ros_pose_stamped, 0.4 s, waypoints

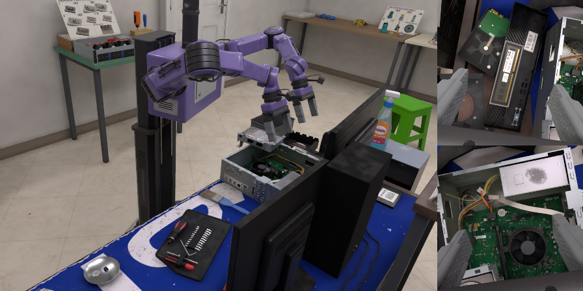R 478 -90 968, 40 -13 -91, -31 -95 0, 94. L 530 146 958, 45 -15 -88, -31 -95 0, 94. Base. Camera 706 -1216 1532, -33 81 -49, 91 42 7
right_pose: {position: {x: 0.4784, y: -0.0901, z: 0.9682}, orientation: {x: 0.964, y: -0.153, z: 0.215, w: 0.033}}
right_gripper: {position: 0.0940}
left_pose: {position: {x: 0.5299, y: 0.1460, z: 0.9583}, orientation: {x: 0.958, y: -0.151, z: 0.239, w: 0.038}}
left_gripper: {position: 0.0940}
base: {forward: 0.0000, left: 0.0000, turn_left: 0.000}

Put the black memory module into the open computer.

right_pose: {position: {x: 0.4973, y: -0.0595, z: 0.9582}, orientation: {x: 0.973, y: -0.166, z: 0.161, w: -0.005}}
right_gripper: {position: 0.0540}
left_pose: {position: {x: 0.5166, y: 0.1510, z: 0.9183}, orientation: {x: 0.946, y: -0.173, z: 0.275, w: 0.022}}
left_gripper: {position: 0.0449}
